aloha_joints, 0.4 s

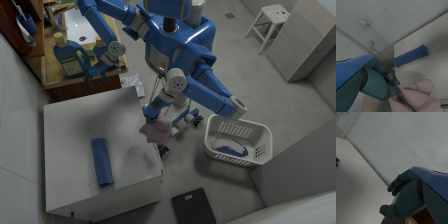R joints 123 58 -103 135 -121 82 -61, 505 -80 1030, 30 -6 -95, 93 -18 31, 35, tips 15 22 125, 21 71 125, 4 72 126. L joints 36 87 6 123 88 -96 42, 455 320 1119, -1 -1 -100, -100 3 1, 0, tips 15 -36 124, 21 -52 126, 5 -51 124. Torso joints 528. Base. Camera 738 655 1909, -38 -34 -86, -72 70 4
[0.629, 1.523, 0.104, 2.153, 1.539, -1.676, 0.725, 0.00, 0.015, -0.036, 0.124, 0.021, -0.052, 0.126, 0.005, -0.051, 0.124, 2.143, 1.013, -1.806, 2.360, -2.108, 1.429, -1.068, 0.36, 0.015, 0.022, 0.125, 0.021, 0.071, 0.125, 0.004, 0.072, 0.126, 0.528, 0.000, 0.000, 0.000]

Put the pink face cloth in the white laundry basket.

[0.117, 1.487, 0.597, 2.188, 1.486, -1.781, 0.734, 0.00, 0.019, -0.069, 0.109, 0.019, -0.030, 0.115, 0.005, -0.042, 0.120, 2.144, 1.013, -1.807, 2.362, -2.109, 1.430, -1.066, 0.36, 0.015, 0.021, 0.125, 0.021, 0.071, 0.125, 0.004, 0.072, 0.125, 0.527, 0.000, 0.000, 0.000]
